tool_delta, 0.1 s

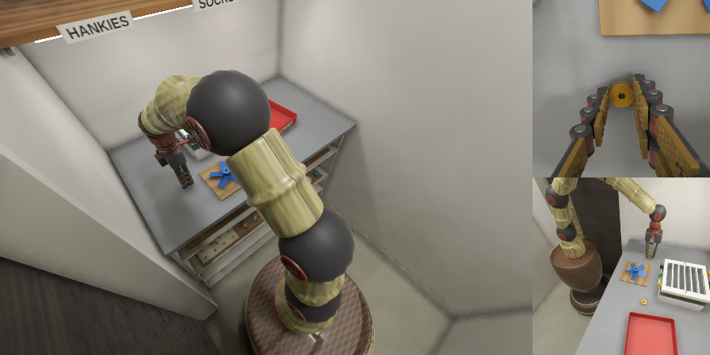R -308 673 491, 0 100 1, 67 1 -74, 25. Base. Camera 1512, 0 80 60, 100 0 0

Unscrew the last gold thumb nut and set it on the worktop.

R499502515500499501491 B500500500
